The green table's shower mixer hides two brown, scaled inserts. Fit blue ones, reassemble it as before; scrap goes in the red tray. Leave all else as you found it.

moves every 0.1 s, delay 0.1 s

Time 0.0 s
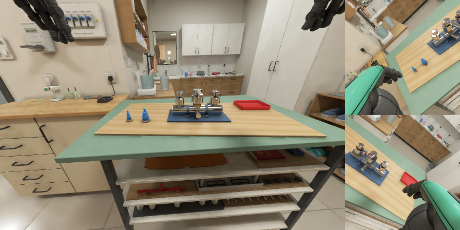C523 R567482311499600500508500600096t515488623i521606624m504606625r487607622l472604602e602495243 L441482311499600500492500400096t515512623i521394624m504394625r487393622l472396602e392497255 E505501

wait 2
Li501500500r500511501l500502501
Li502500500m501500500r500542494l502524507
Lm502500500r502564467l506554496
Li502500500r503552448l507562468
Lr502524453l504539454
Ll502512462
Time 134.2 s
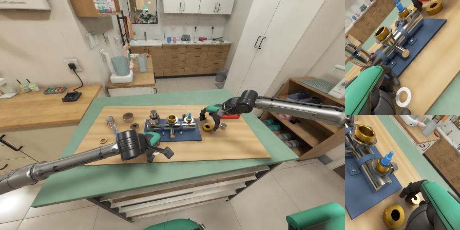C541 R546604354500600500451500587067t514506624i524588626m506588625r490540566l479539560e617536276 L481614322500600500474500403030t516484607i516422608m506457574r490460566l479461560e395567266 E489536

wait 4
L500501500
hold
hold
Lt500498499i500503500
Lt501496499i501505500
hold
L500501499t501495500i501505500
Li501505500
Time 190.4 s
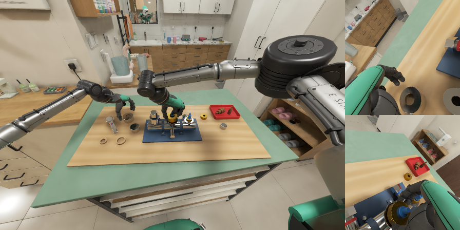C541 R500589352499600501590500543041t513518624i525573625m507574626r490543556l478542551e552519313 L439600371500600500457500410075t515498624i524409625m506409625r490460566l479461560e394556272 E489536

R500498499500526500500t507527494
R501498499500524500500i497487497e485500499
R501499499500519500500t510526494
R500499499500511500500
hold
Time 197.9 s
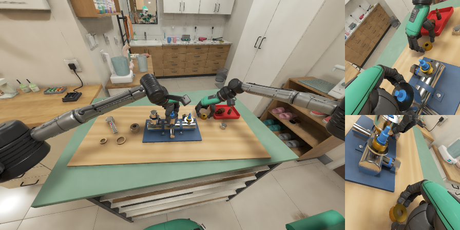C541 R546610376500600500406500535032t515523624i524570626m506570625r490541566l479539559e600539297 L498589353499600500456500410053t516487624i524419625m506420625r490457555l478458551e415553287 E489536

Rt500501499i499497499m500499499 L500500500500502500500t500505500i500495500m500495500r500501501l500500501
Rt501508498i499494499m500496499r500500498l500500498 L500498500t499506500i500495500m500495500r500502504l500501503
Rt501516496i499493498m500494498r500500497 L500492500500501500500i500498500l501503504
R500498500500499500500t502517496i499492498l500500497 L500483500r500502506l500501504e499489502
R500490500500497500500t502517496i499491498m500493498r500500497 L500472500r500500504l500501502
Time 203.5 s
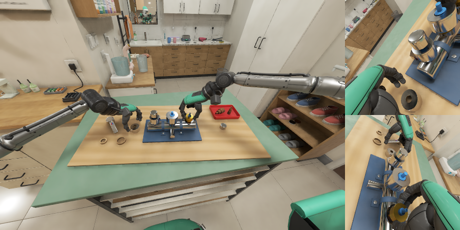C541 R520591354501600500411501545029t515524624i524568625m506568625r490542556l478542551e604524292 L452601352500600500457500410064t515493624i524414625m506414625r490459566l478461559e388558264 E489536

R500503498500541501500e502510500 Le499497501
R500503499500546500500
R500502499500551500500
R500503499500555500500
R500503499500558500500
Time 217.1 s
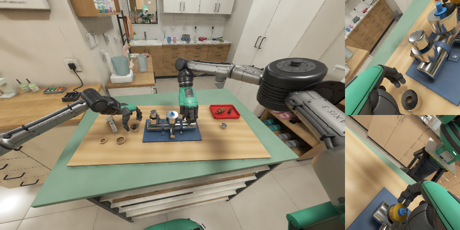C541 R520591353500600500523500403040t515519624i523574626m506574625r490540566l479539560e562529315 L452600352500600500457500410064t515493624i524414625m506414625r490459566l478461559e388557264 E489536

hold
hold
R500500500500499500500t500504500i500495500m500497501
Rt500505500i500494500m500496501
Rt500505500i500493500
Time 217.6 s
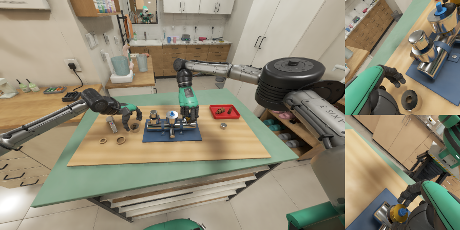C541 R520591353500600500525500403036t515521624i524572626m506572625r490540566l479539560e562529315 L452600352500600500457500410064t515493624i524414625m506414625r490459566l478461559e388557264 E489536

Rt500500499i500495500m500495500
R500499500501502500500t501506499i500496499m500498499r500500499l500500499
R500500500501506500500t501513497i499494498m500495498r500500497l501500497
R500500500500518500500t502519496i499492497m500494497
R500500500500531501500t502517496r500500497l501501497e515502499
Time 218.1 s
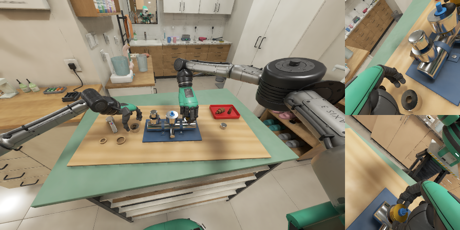C541 R520591353500600501515501401030t514524624i524568625m506569625r490540564l479539558e563530314 L452600352500600500457500410064t515493624i524414625m506414625r490459566l478461559e388557264 E489536

R500500500500544501500t502517496i499490498m500493498r500500497l501501497
R500499499500554501500e540499490
R500500499500559502500r500500497l500500498
R500500500500560502500r500500497l500500498e553497479
R500500500500560502500
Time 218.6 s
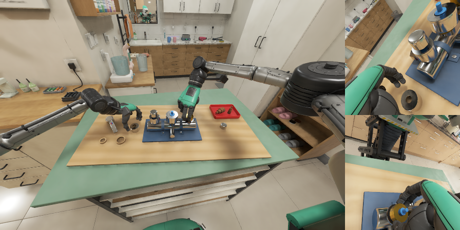C541 R520591353501600501440501420029t514524624i524568626m506568625r490540560l479540554e577530311 L452600352500600500457500410064t515493624i524414625m506414625r490459566l478461559e388557264 E489536

R500500500500560501500t503517496r500501498l500501498
R500500500501560501500e546492468
R500500500501558501500
R500500500501553502500r500501499l500501499
R501501500501547502500e519487480 Le500501500
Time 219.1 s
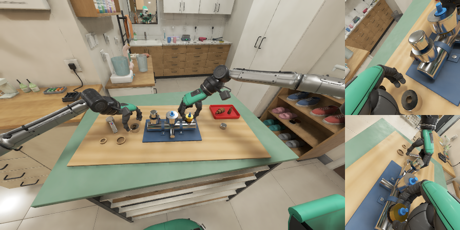C541 R520591354501600500402501517029t515524624i524568626m507568625r490541558l478541552e602526295 L452600352500600500457500410064t515493624i524414625m506414625r490459566l478461559e388557264 E489536

R500501499501543501500
R500501499500541501500t503517496i498490497r499501499e507492491
R499501499499540501500e505504496
R499501499499541501500e502512501 Le500501500
R499501499500546500500t504517496r500501499l500500499e496516508 Le500501500
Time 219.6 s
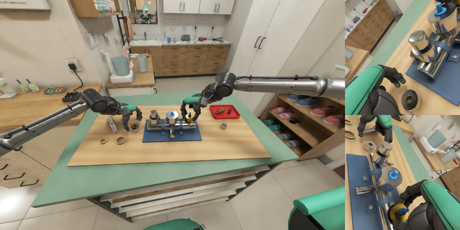C541 R520591353500600500437500577029t514524624i524568625m506569625r490542557l478542551e606524291 L452600352500600500457500410064t515493624i524414625m506414625r490459566l478461559e388557264 E489536

R499501500500551500500
R499501500501555500500
R499501500500558500500
R499501500500560500500e456497533
R499501500500561500500e450493532
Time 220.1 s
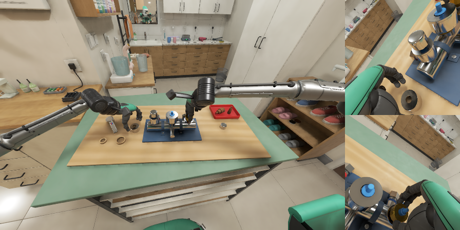C541 R520591354499600500515500599029t514524624i524568625m506569625r490543556l478542551e598527298 L452600352500600500457500410064t515493624i524414625m506414625r490459566l478461559e388557264 E489536

R499500500500561499500e446493529
R499500500499561499500
R499501499499560499500e449492518
R500501499499559500500e450481512
R500499499499551500500e458480507
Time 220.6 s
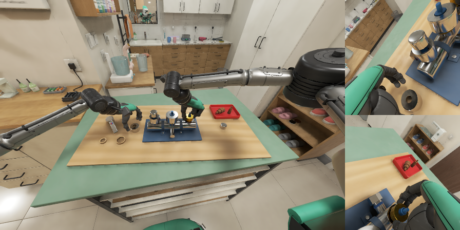C541 R520591353499600501592500539029t514524624i524568625m506569625r490543556l478542551e575524311 L452600352500600500457500410064t515493624i524414625m506414625r490459566l478461559e388557264 E489536

R500500500499541500500e468487504
R500500500499524500500
hold
R500500499499502500500t505517496
hold
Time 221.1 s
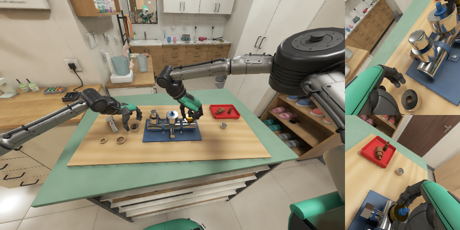C541 R520591353500600502600500492029t514524624i524568625m506569625r490543556l478542551e562518313 L452600352500600500457500410064t515493624i524414625m506414625r490459566l478461559e388557264 E489536

hold
Rt502510498i499495499m500496499
R500500500499499500500t500501500i500499500m500499500
R500500500499496500500t500499500i500501500m500501500e499497500
R500500500499491500500t500499500i500502500m500502500e502494498
R500500500499477499500t500498500i500502500m500503500
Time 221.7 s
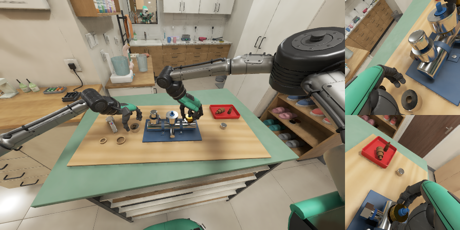C541 R520591354500600501600500497033t515522624i524570626m506570625r490543556l478542551e562517312 L452600352500600500457500410064t515493624i524414625m506414625r490459566l478461559e388557264 E489536

R500500499499462499500t500498500i500503500m500503500
R501500499500450499500t500497500i500503500m500503500e528487490
R501499499500445500500t500498500i500503500r500499502l500499501
R501500499500443499500r500497503l501498505
R500499500500443499500r500498506l501499504e546494480
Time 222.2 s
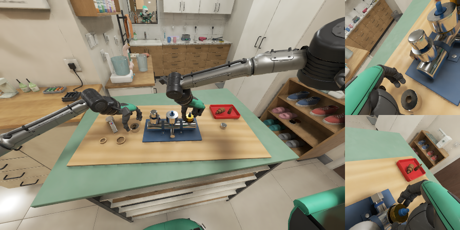C541 R520591353500600500577500564039t515519624i524574626m506574625r490542557l478541551e572512309 L452600352500600500457500410064t515493624i524414625m506414625r490459566l478461559e388557264 E489536

R500500499500442500500r500499504l501498504e552508477
R499499499499442500500r500500503l500499504
R500501499499442500500r500500502l500499504e550523473
R500499501500443500500r500500502l500501503
R501500501500448501500r500500502l501500502
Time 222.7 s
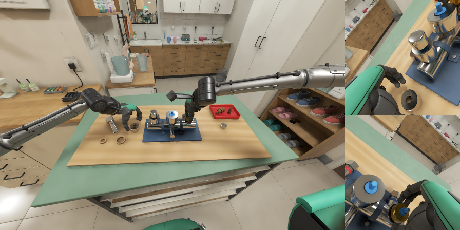C541 R520591353501600500478501598040t514519624i524574626m506574625r490540563l478539558e599518295 L452600352500600500457500410064t515493624i524414625m506414625r490459566l478461559e388557264 E489536

R501500501500454501500r500500502
R501500501500457501500r500500502
R501499501500459501500r500500502
R501499501500460501500e499506502
R501499501499460500500
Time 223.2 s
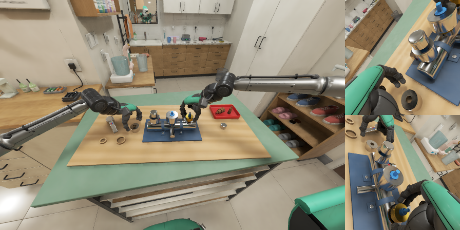C541 R520591353501600501417500556040t514519624i524574626m506574625r490540566l479539560e605522291 L452600352500600500457500410064t515493624i524414625m506414625r490459566l478461559e388557264 E489536

R500499501499457500500
R499500501499454500500
R499500501500450500500e476513524
R499500500500445500500
R499499500500442500500e459506530
